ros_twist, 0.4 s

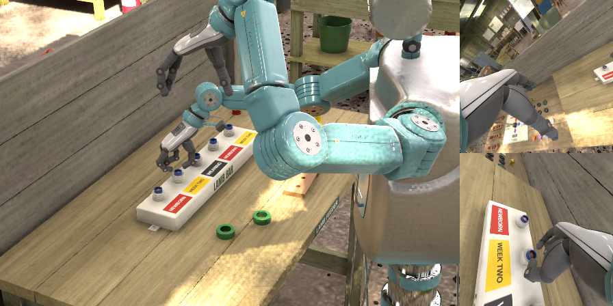R 629 -206 75, 0 0 -100, 85 53 0, 15, tips 17 25 107, 17 67 108, 6 44 65. L 459 250 530, 0 0 -100, -100 0 0, 96, tips 15 12 123, 21 -106 124, 4 -106 125. Base. Camera 180 1476 1087, 15 -86 -48, -99 -16 -2

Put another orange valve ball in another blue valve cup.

right_twist: {linear: {x: -0.136, y: -0.076, z: 0.030}, angular: {x: 0.00, y: 0.00, z: -0.13}}
right_gripper: {position: 0.024}
right_thumb: {thumb_x: 0.000, thumb_y: -0.003, thumb_z: -0.002}
right_index: {index_x: 0.000, index_y: 0.003, index_z: 0.000}
right_middle: {middle_x: 0.000, middle_y: 0.000, middle_z: 0.013}
left_twist: {linear: {x: 0.000, y: 0.000, z: 0.000}, angular: {x: 0.00, y: 0.00, z: 0.00}}
left_gripper: {position: 0.096}
left_thumb: {thumb_x: 0.000, thumb_y: 0.000, thumb_z: 0.000}
left_index: {index_x: 0.000, index_y: 0.000, index_z: 0.000}
left_middle: {middle_x: 0.000, middle_y: 0.000, middle_z: 0.000}
cmd_vel: {linear: {x: 0.000, y: 0.000}, angular: {z: 0.000}}
